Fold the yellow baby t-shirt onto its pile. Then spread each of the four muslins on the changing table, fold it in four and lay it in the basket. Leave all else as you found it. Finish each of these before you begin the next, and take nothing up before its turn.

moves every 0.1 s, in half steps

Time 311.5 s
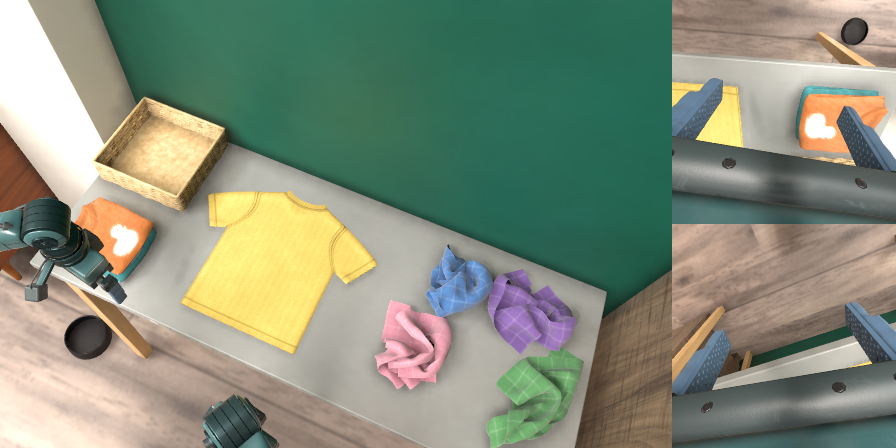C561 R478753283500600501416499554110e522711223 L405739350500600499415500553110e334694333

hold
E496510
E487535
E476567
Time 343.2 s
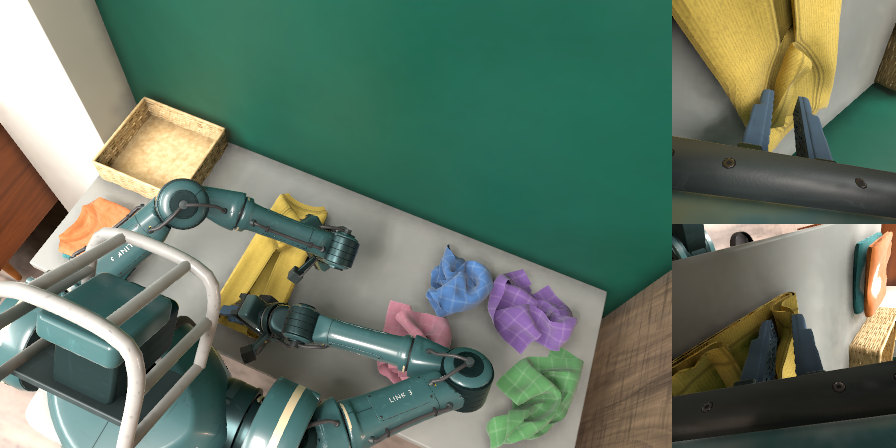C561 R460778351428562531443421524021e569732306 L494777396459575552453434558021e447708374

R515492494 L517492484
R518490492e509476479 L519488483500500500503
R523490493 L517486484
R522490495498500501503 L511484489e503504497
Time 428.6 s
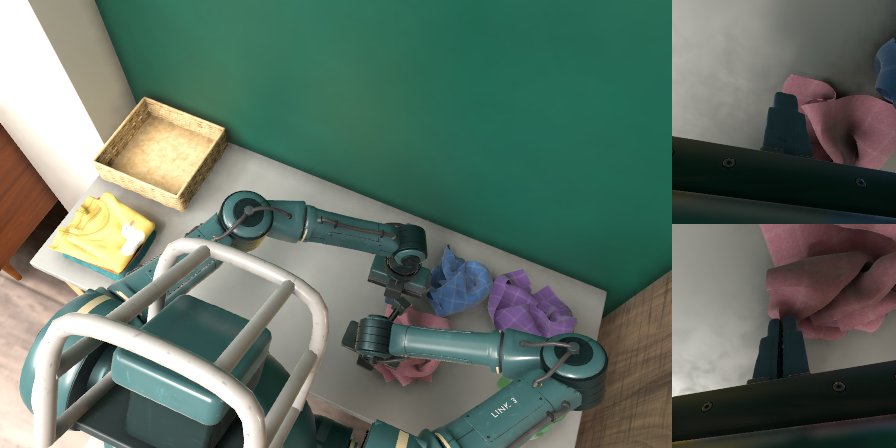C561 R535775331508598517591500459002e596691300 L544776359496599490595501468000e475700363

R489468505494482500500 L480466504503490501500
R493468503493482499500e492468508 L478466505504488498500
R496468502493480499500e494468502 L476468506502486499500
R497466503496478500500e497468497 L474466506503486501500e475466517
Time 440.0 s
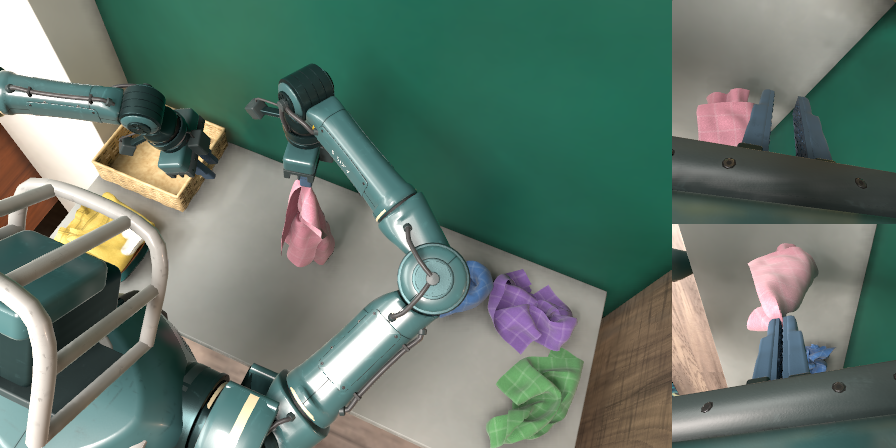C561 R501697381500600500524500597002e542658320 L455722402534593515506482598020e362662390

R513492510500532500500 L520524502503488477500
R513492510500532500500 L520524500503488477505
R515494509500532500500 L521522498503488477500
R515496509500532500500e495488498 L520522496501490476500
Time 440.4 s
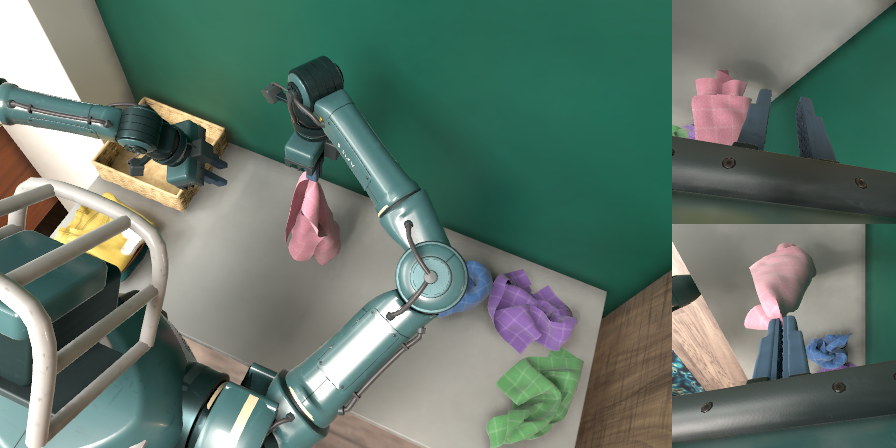C561 R504695383500600500546500589002e541657320 L460727402548585521493480598025e360667391

R512496508499532498500 L519520494501490476500
R511494506499532498500 L518520492501490476504
R512496508502532499500 L520518491502490475500
R514496507502534499500 L522518491502490475500
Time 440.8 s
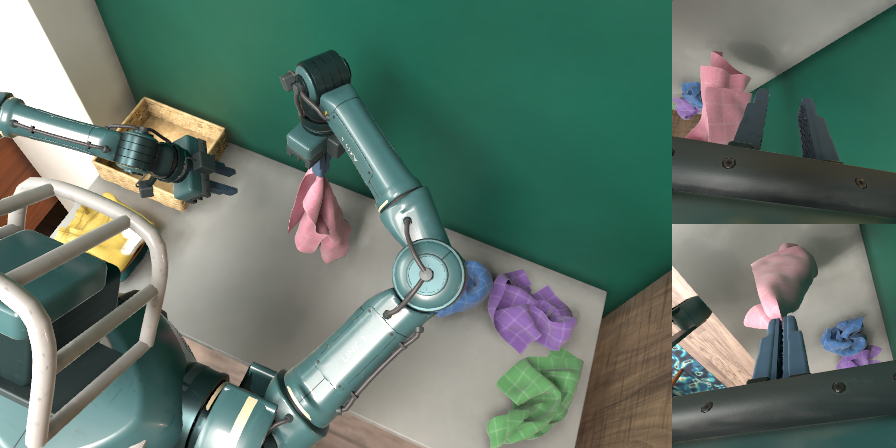C561 R507695385500600500566500575002e540655320 L464732401561575526482481597029e358673393

R514496507500534500500 L524516490502492473500
R511496506500534500500 L524518490502492473504
R511496506500532500500 L526516489502494473500
R514496507500532500500 L526516489501494471500
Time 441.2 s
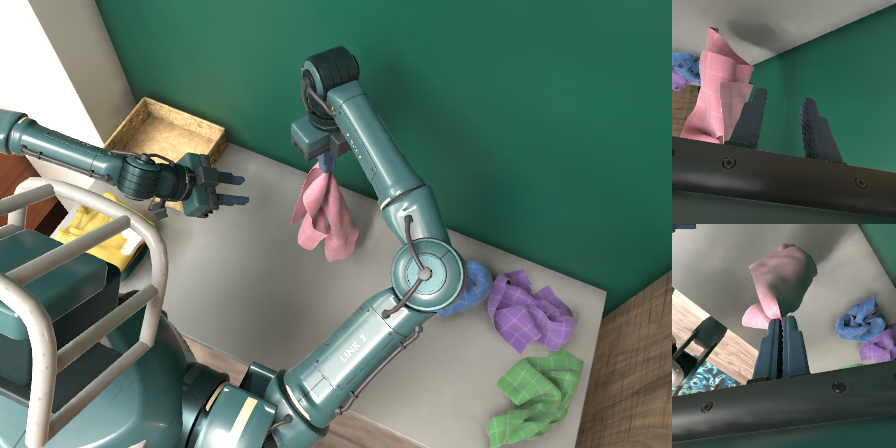C561 R509694386500600500583500555002e540655320 L469736398573561531473485595033e358684395

R513498505500534500500 L527514486501494471500
R511498506500534500500 L527514486501494471504e507568501
R511496506502534499500 L529512487501494471500e508572499
R511496506502534499500 L529512488500496470500
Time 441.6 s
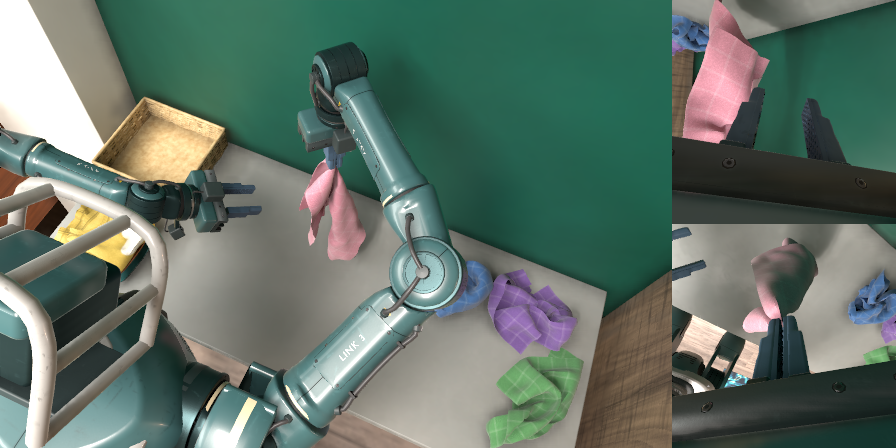C561 R512693388500600500595500532002e540654320 L475739395583545534466491594037e359700395

R510498504500534500500 L529512486502496469500
R510498504500534500500 L529508486503496471503
R510500504500534500500 L531508485503496471500
R510500504500532500500e495490498 L531508485503498471500
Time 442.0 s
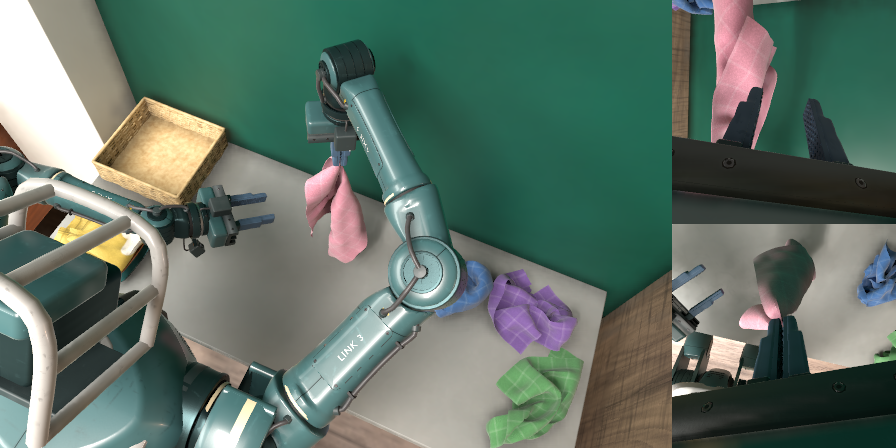C561 R514693389500600500600500507002e539654320 L482741392589525537462498593040e361719392

R505500502500520500500 L518506490501498482500
hold
R500500500
hold
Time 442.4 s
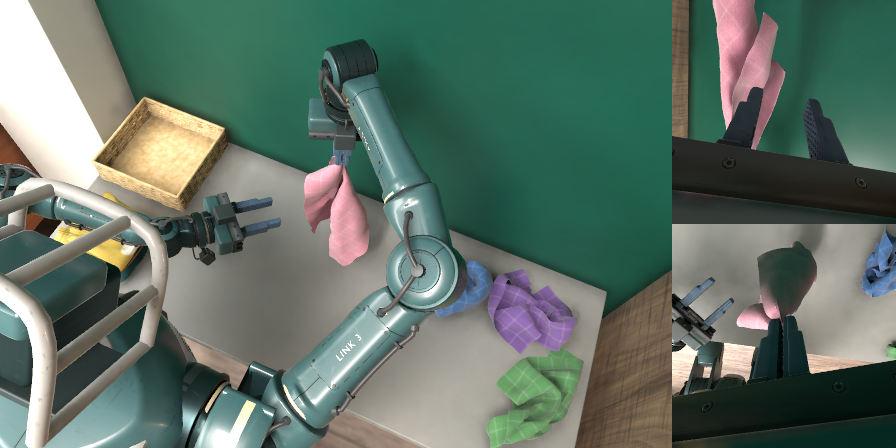C561 R515693389500600500600500498002e539652319 L484742391591518538461500592040e363725389

hold
hold
hold
hold
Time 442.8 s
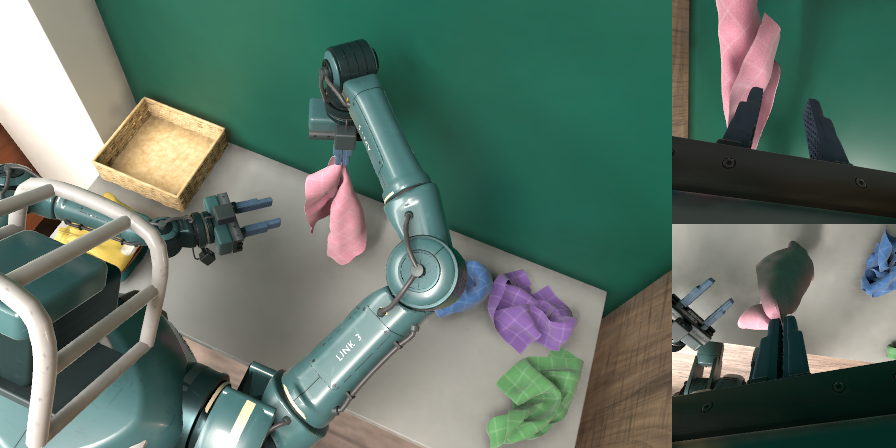C561 R515693389500600500600500498002e539652319 L484742391591518538461500592040e363725389

hold
hold
R500500500500502500500
hold
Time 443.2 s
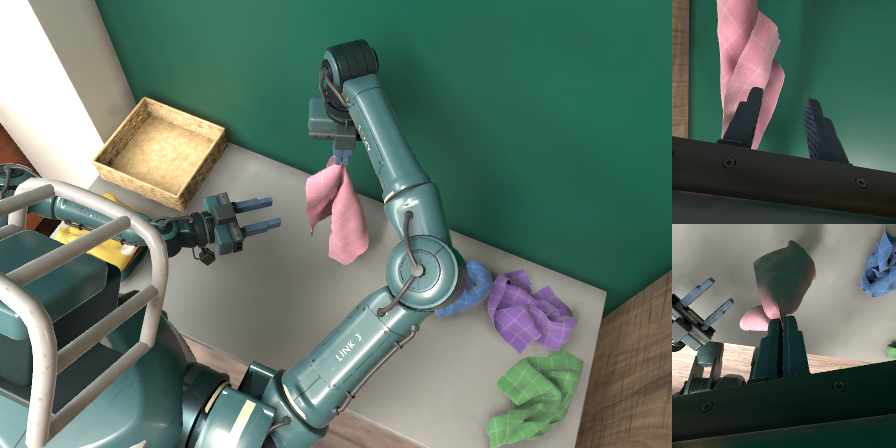C561 R515693389500600500600500498002e539652319 L484742391591518538461500592040e363725389

hold
hold
hold
hold
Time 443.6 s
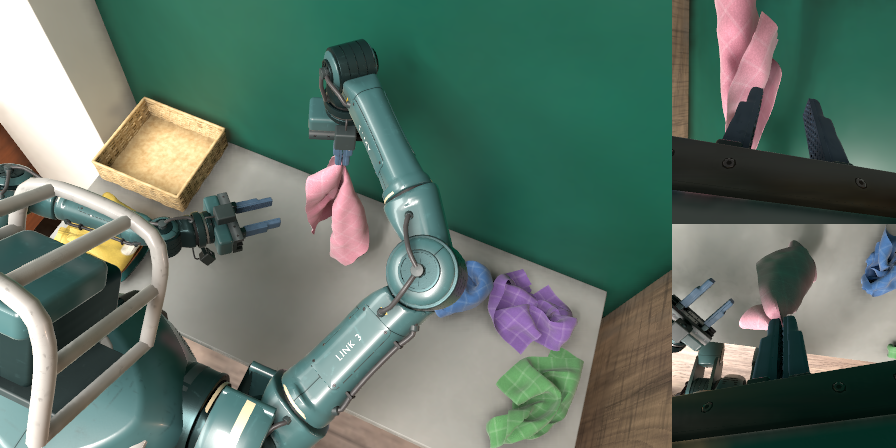C561 R515693389500600500600500497002e539652319 L484742391591518538461500592040e363725389

hold
hold
hold
hold
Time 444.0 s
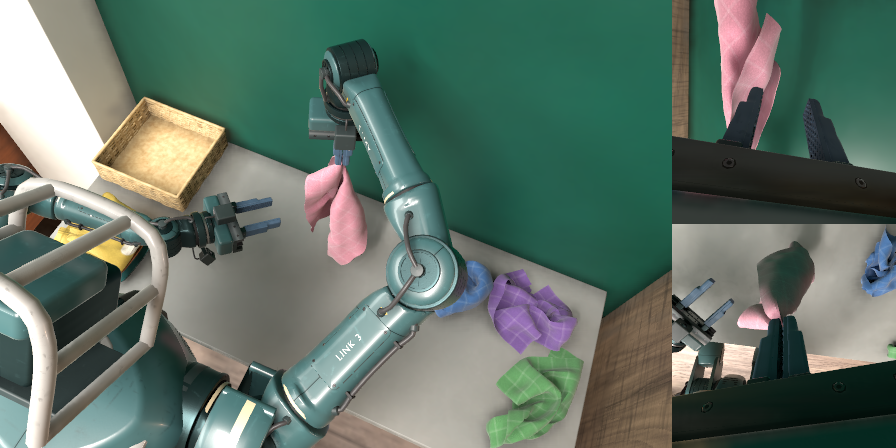C561 R515693389500600500600500497002e539652319 L484742391591518538461500592040e363725389

hold
hold
hold
L514502507501506497494
L528506514500510496490
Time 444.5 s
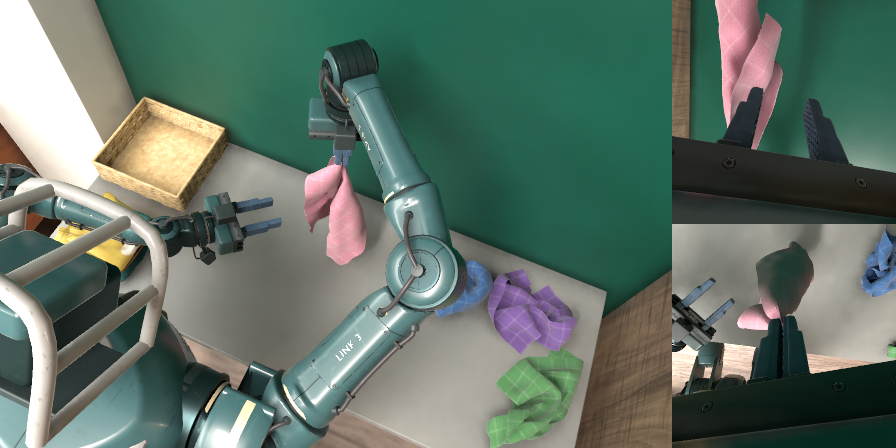C561 R515693389500600500600500497002e539652319 L485742392591517537463500593036e363725389

L534508518500510496500e519500505
L534506518501508497500
L533504516501506497500
L532502515501504497500
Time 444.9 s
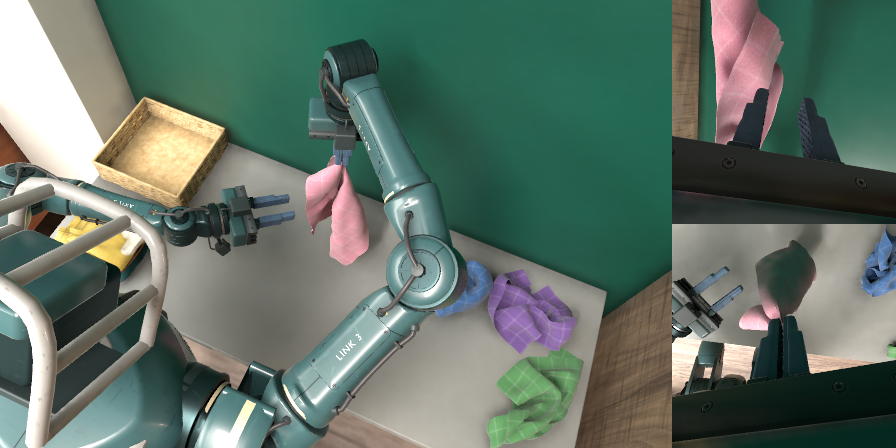C561 R515693389500600500600500497002e539652319 L493744395594515531469500595030e368726390

L533500512
L534500514500500500497
L534500514500500500497
L533498512
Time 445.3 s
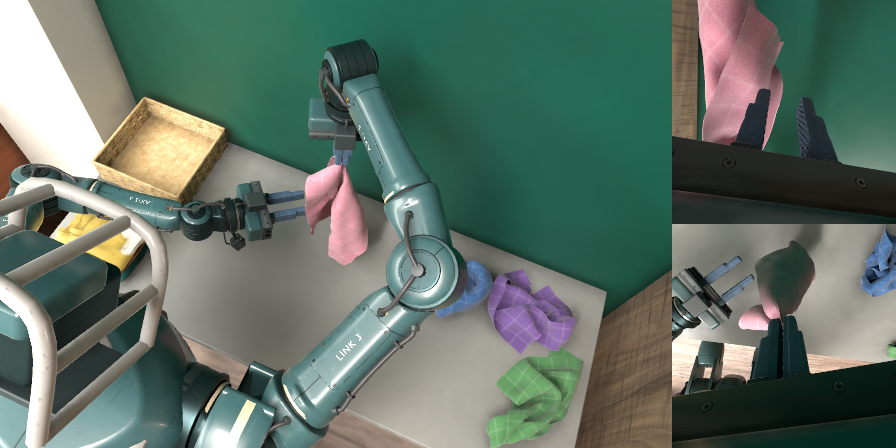C561 R515693389500600500600500497002e539652319 L500744398594514530470500595027e375727391

L535498511
L537498510
L536498509
L532496508
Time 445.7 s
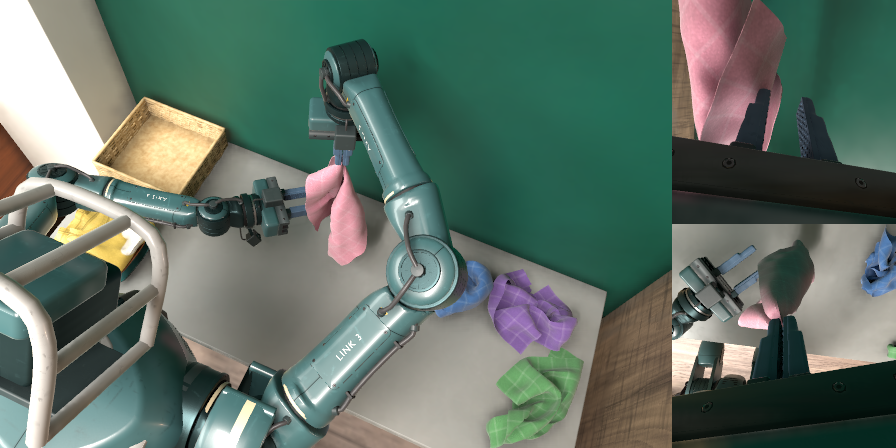C561 R515693389500600500600500497002e539652319 L508743401594514530470500595027e382727391

L519496505
hold
L500500500
hold
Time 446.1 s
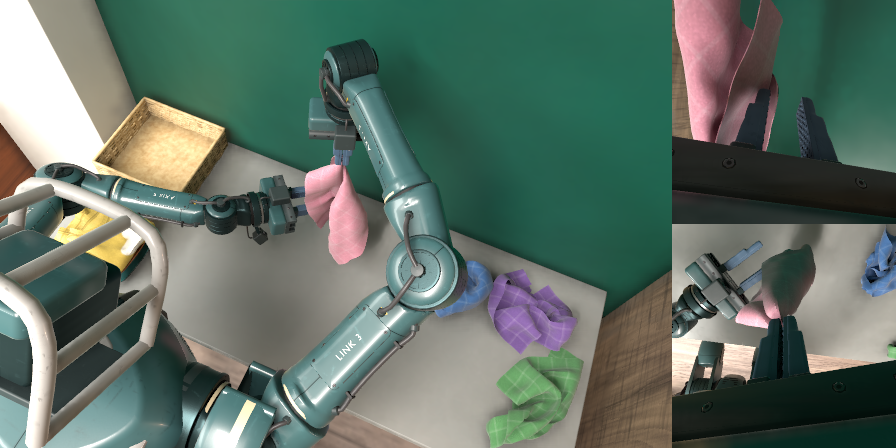C561 R515693389500600500600500497002e539652319 L510743401594514530469500595027e385726391

hold
hold
hold
hold
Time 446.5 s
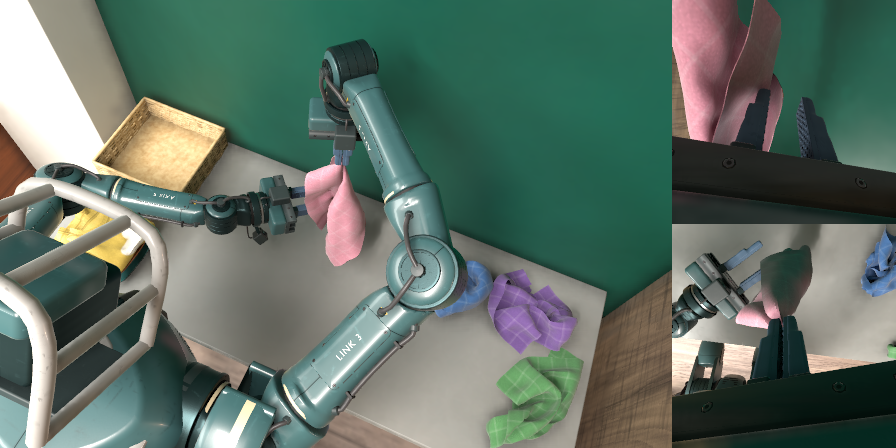C561 R515693389500600500600500497002e539652319 L510743401594514530469500595027e385726391

hold
hold
hold
hold
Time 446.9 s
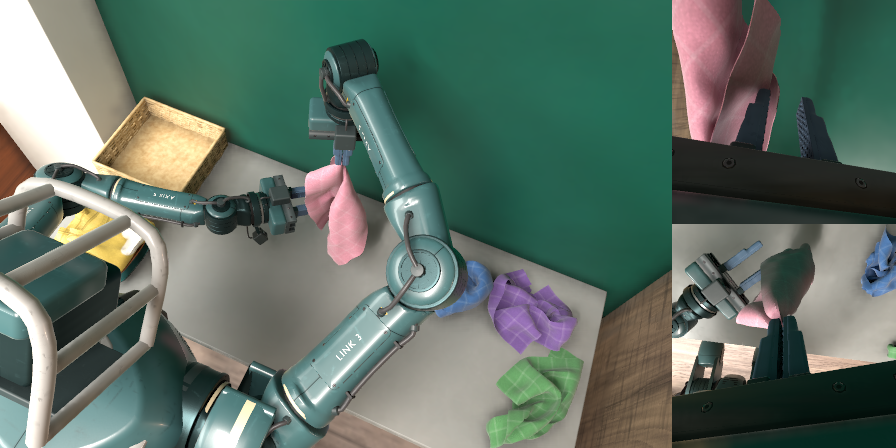C561 R515693389500600500600500497002e539652319 L510743401594514530469500595027e385726391

hold
hold
hold
hold
hold
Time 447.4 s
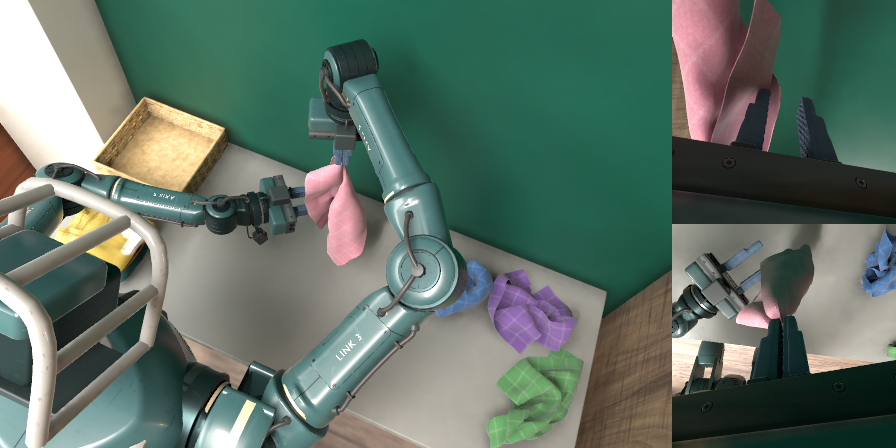C561 R515693389500600500600500497002e539652319 L510743401594514530469500595027e385726391

hold
hold
L500500500500500500473
hold
hold
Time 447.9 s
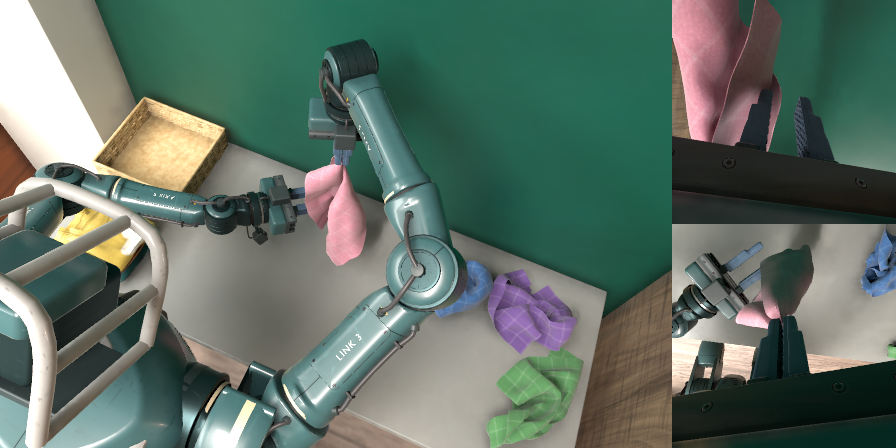C561 R515693389500600500600500497002e539652319 L510743401594514530469500595018e385726391

hold
hold
hold
hold
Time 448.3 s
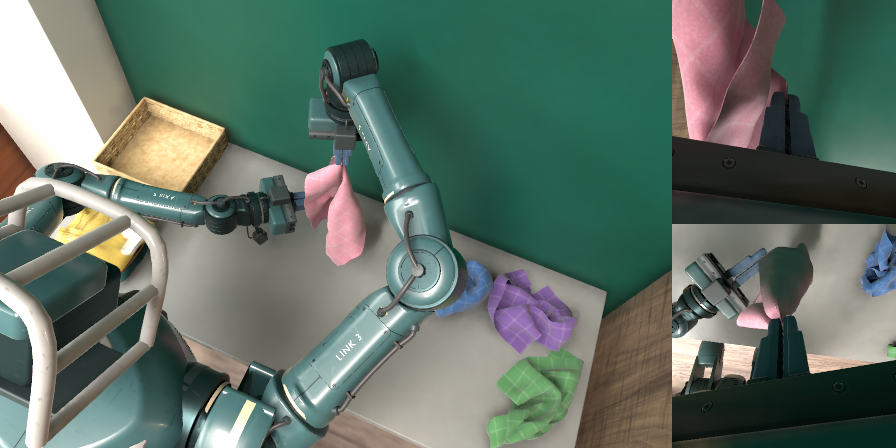C561 R515693389500600500600500497002e539652319 L510743401594514530469500595002e385726391

hold
hold
hold
Le498520490
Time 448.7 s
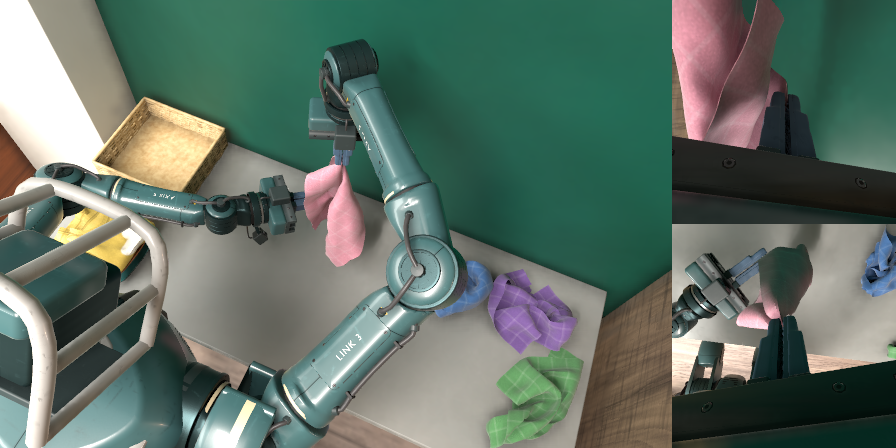C561 R515693389500600500600500497002e539652319 L510743401594514530469500595002e385726391

Le496538480
Le496546476
Le497546473
Le499544472
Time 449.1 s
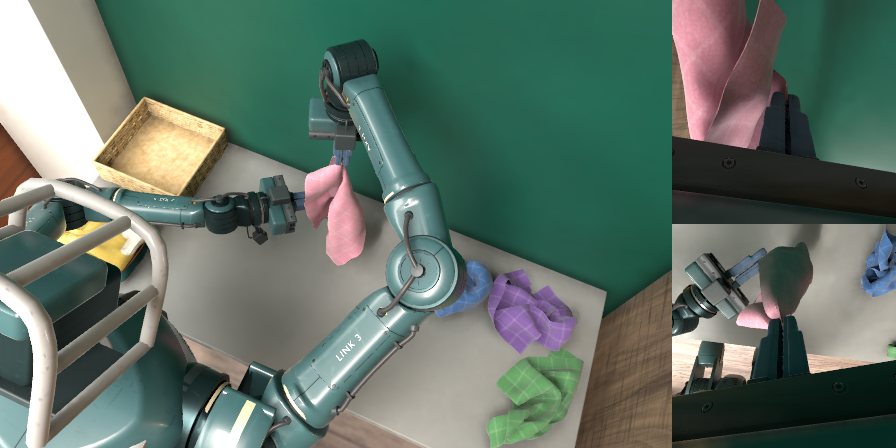C561 R515693389500600500600500497002e539653319 L511743401594514530470500595002e384735387

Le500542470
R500500500500496500500 L494496502499500503500e498528479
R499500498500484500500 L478480505498502512500e483478516
R499500498500472500500 L461466506500504520500
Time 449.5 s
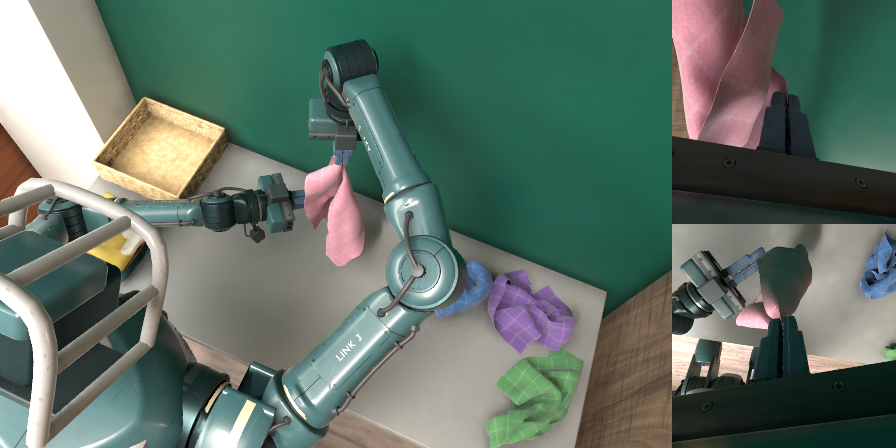C561 R515693389500600500600500503002e539653319 L509741402594518529470500595002e383738384

R499500498500468500500 L455460506500506526500
R499500498500466500500 L455462506498506527500
R499500498500468500500 L457464505498506527500
R499500498500468500500 L458462505498508527500
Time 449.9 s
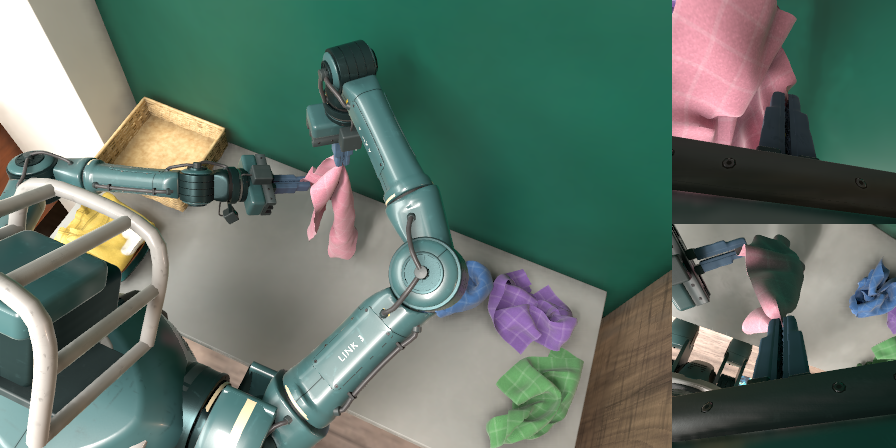C561 R515693389500600501596500527002e539654319 L499733403590535526474495597002e375718395

R501500497498470501500 L460460504501508528500
R501500497498470501500 L464462502501508528500
R499500498500470500500 L468464503498510527500
R498500496500472500500 L470464502498510527500
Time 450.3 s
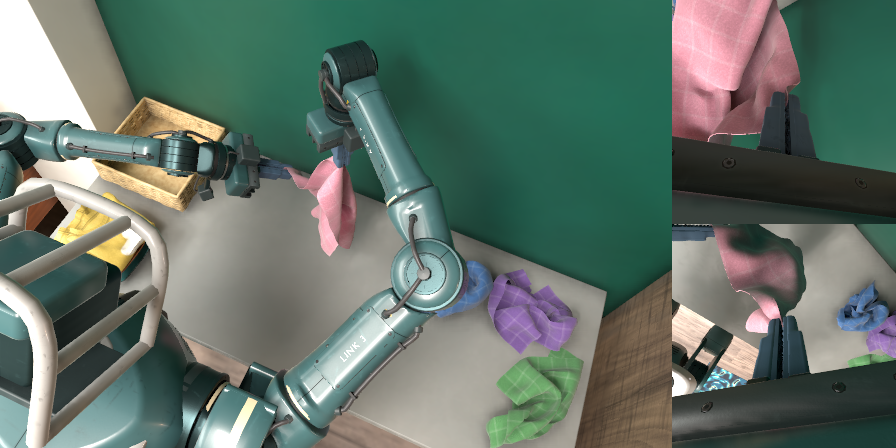C561 R515693388500600500587500549002e540655320 L491724404583552520482491598002e371697398

R498500496500474500500 L474462500500512526500
R499500498500474500500 L475462498500512526500e501434497
R499500498500474500500 L475464498498512527500
R498500496500474500500 L475464498501514528500
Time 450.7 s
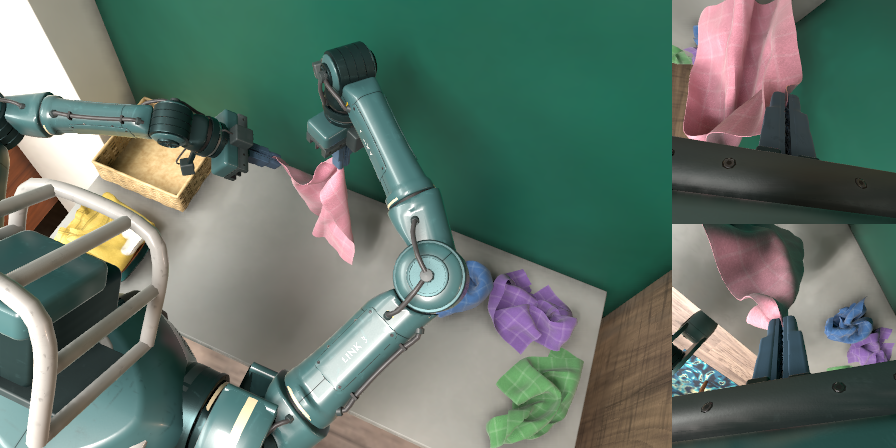C561 R515693387500600500576500565002e541656320 L485716404572568513492489599002e371684398

R498500496500474500500 L478464499500516526500
R499500498500476500500 L480464498500516526500
R499500498500478500500 L480464498500516526500
R498500496500478500500 L480466498498518527500
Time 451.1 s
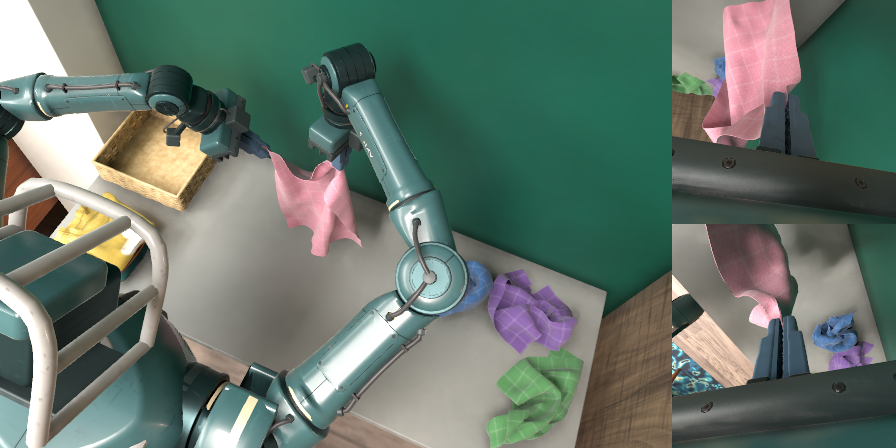C561 R514693387500600500563500578002e541657319 L480708403559581506507488599002e374676397

R498500496500478500500 L481464497498520525500
R498500496498478501500 L483464496498520525500
R498500496498478501500 L485466495498520525500
R499500498500478500500 L487466495498522525500
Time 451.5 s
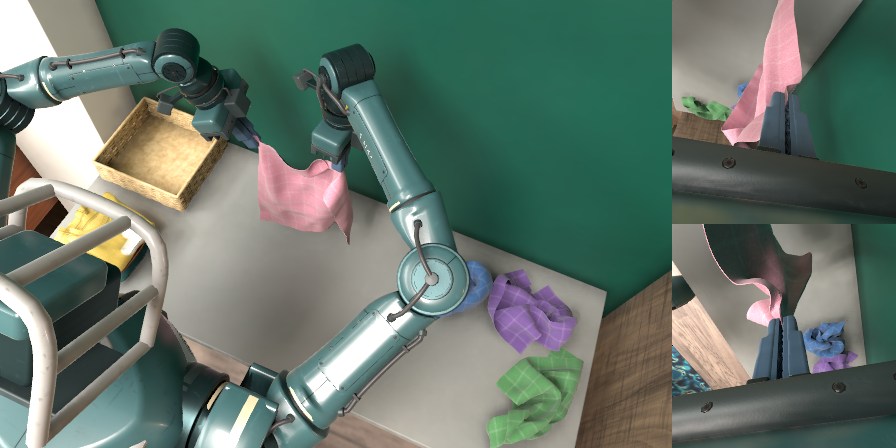C561 R514693386500600500549500587002e542658319 L476700403543590496524493597002e381670396

R499500498500480500500e500496496 L490468496497524523500
R498500496500484500500 L491470495496522521500
R497500499500490500500 L494482496
L499494498500504504500
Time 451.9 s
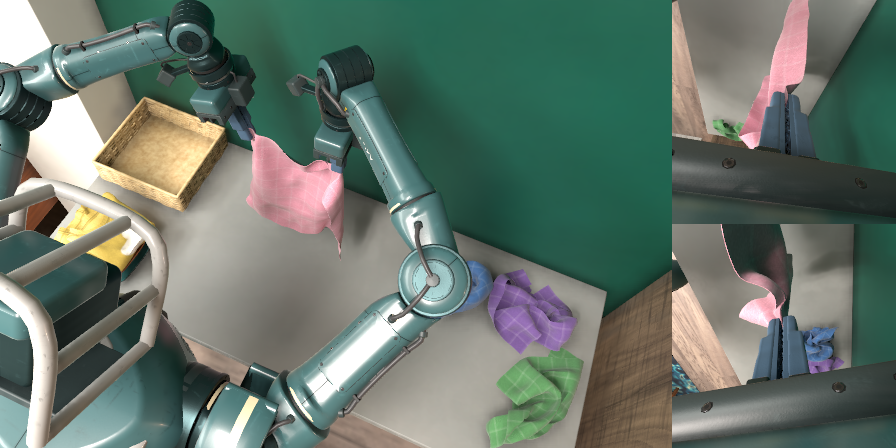C561 R514693385500600500538500592002e542657319 L474694401529595488538500593002e389666394

R500500500
hold
hold
hold
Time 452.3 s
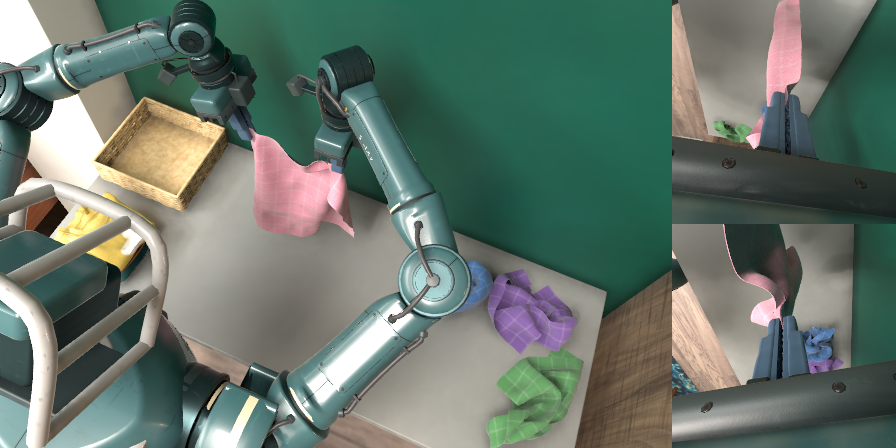C561 R514693385500600500538500593002e542657319 L474694401528595488538500592002e390666394

R487518505505500513500 L496488502501500502500
R476534510512500528500 L494476502502500506500
R473542509514500533500 L496470502502500506500e511474489
R475540508514500533500 L496472502503500507500
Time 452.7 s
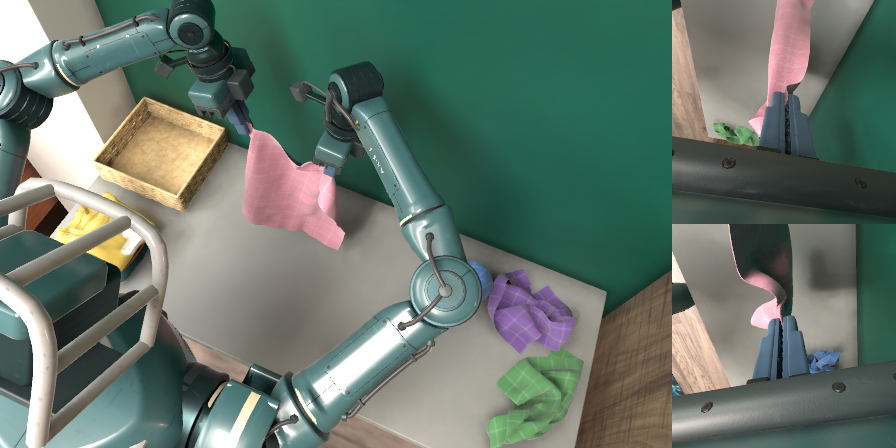C561 R510699387484599507538500593002e547663317 L474690402525596489538500592002e391663393

R472540510512500534500 L494472502503500507500
R472540512512500534500 L494472502503500507500
R474540511513500531500 L496472502502500506500
R476538510513500529500 L496474500502500506500
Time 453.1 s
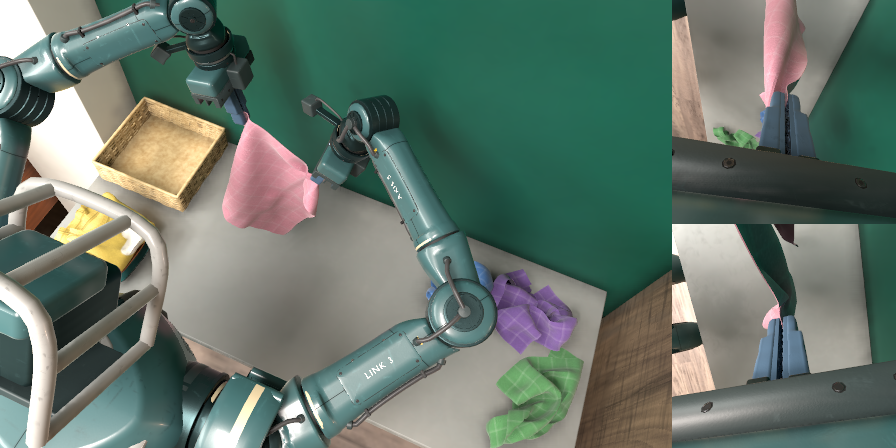C561 R504707390461591516538500592002e553673313 L473684402521597491538500593002e394658390

R484524504508500518500 L496484500
hold
R498500501
hold
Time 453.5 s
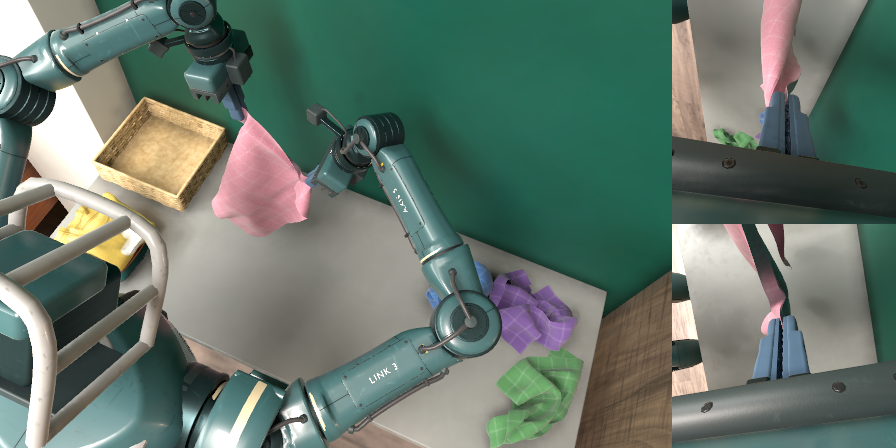C561 R502710390454587519538500592002e555677311 L472682402519598492538500593002e395657389

hold
R502500499500500500510
R504502498500500500518
R504504498
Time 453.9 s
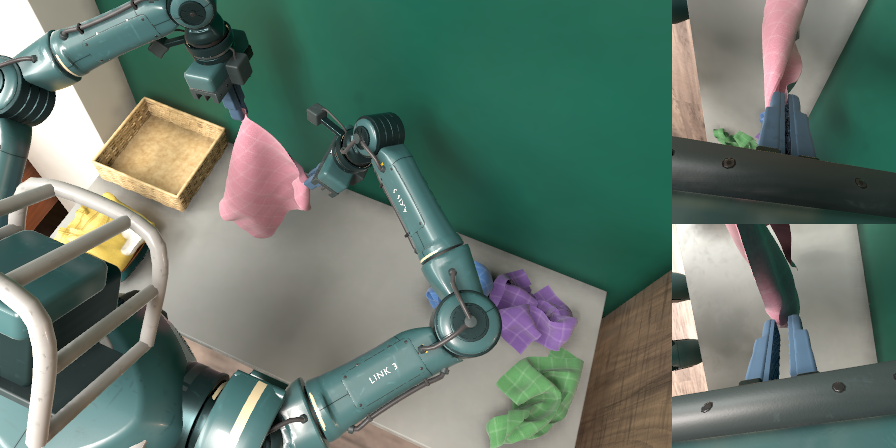C561 R502710390454587519538500592015e555677311 L472682402519598492538500593002e395657389

R507506497501500502510
R520508491503500507500
R535512485505500513504
R552520478509500522500
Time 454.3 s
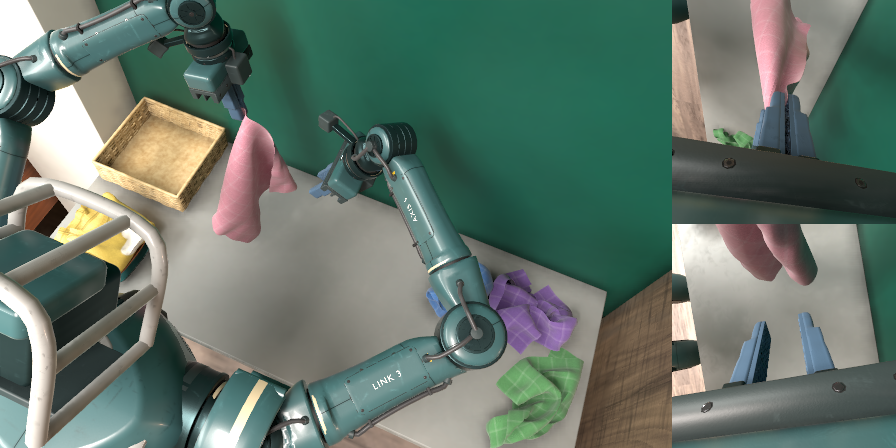C561 R507712388450584521538500592029e558680307 L472682403519598492538500593002e395657389

R559524475513500531500
R552530478513500536500
R537532484513500536500
R518538492514500533500e509540466
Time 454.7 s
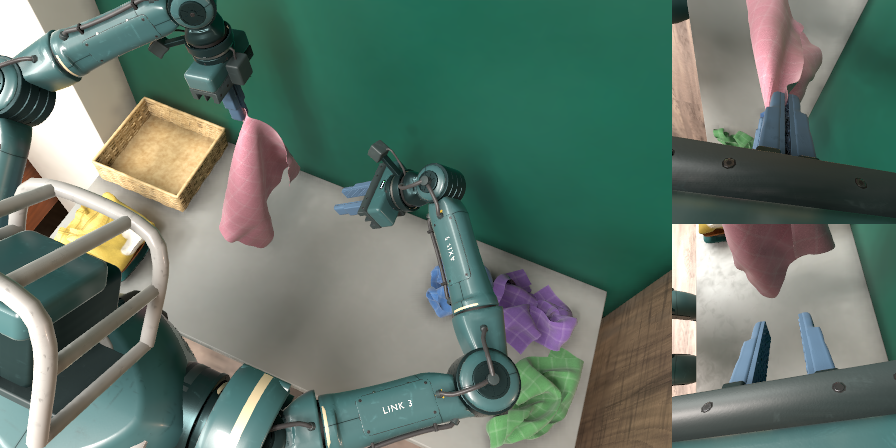C561 R518718384431566528538500592029e563691294 L472682402519598492538500593002e395657389

R503544497513500531500e505534476
R496552500513500531500e501544482
R492558501513500531500e498552490
R486566502511500532500e495552498
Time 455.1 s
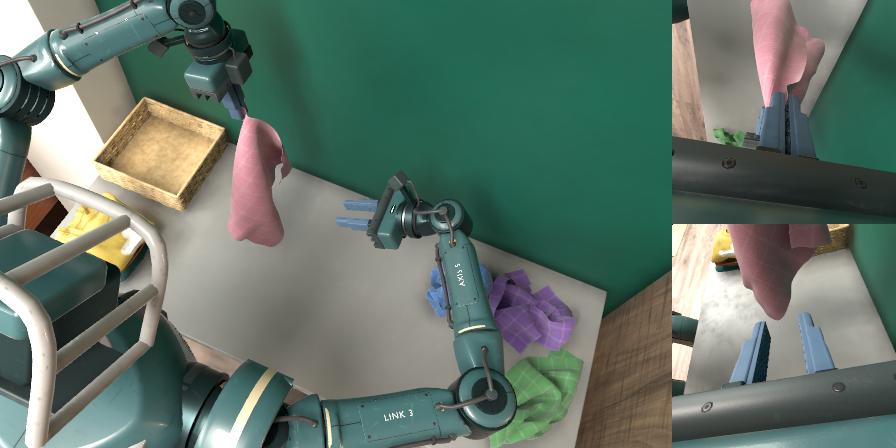C561 R517729384417545534538500593029e563700290 L472681402519598492538500593002e395657390

R476572504511500532500
R466578508514500533500
R461576510513500531500
R473550507508500518500
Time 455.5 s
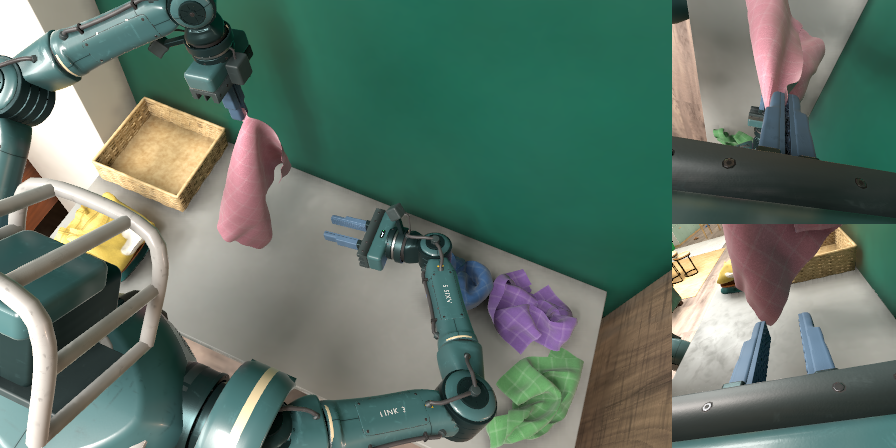C561 R511745385409520537538500593029e560714293 L472682402519598492538500593002e395657389

hold
R500500500
R500500500500500500500
hold
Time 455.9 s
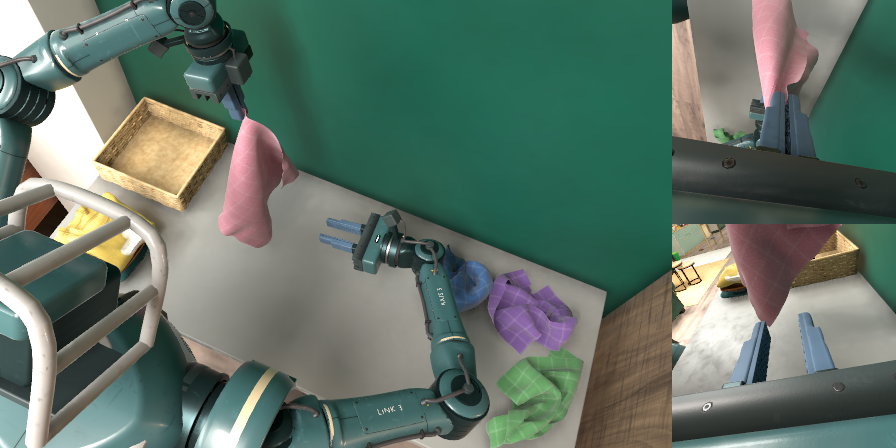C561 R510748386409517537538500593029e559717293 L472682402519598492538500593002e395657389

R500500500
hold
hold
hold
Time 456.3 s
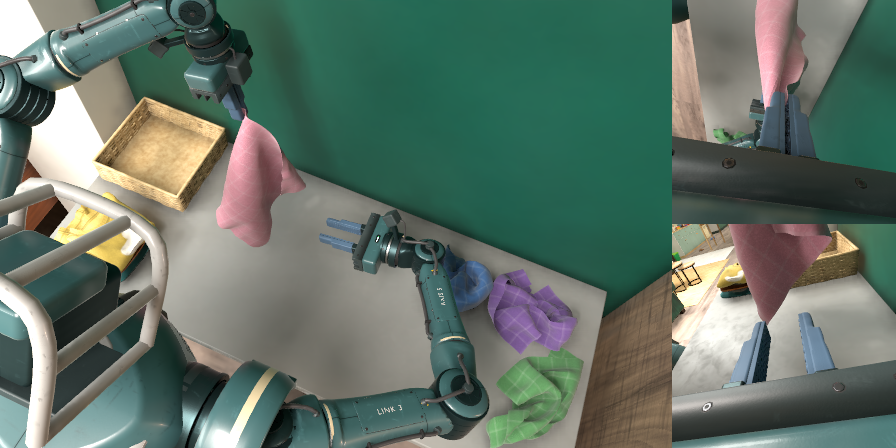C561 R510748386409517537538500593029e559717293 L472682402519598492538500593002e395657389

hold
hold
hold
hold
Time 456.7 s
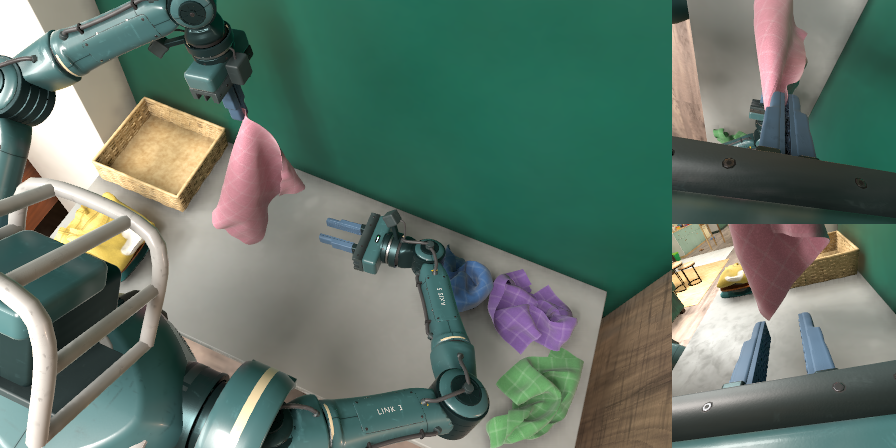C561 R510748386409517537538500593029e559717293 L472682402519598492538500593002e395657389

hold
hold
hold
hold
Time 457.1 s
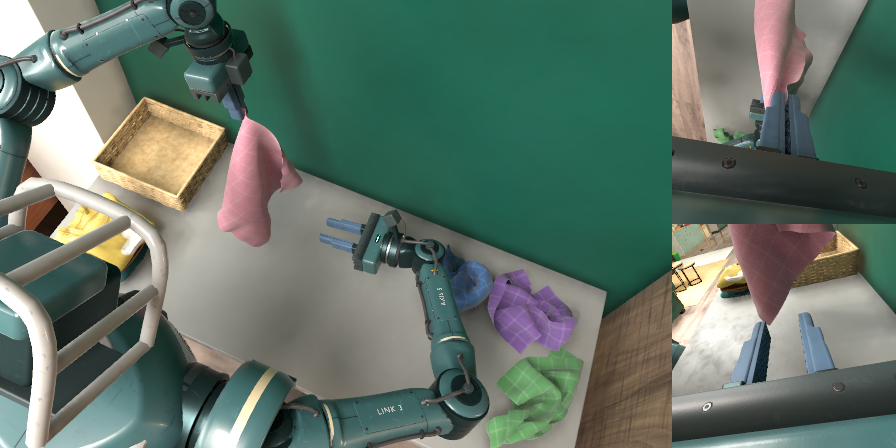C561 R510748386409517537538500593029e559717293 L472682402519598492538500593002e395657389

hold
hold
hold
hold
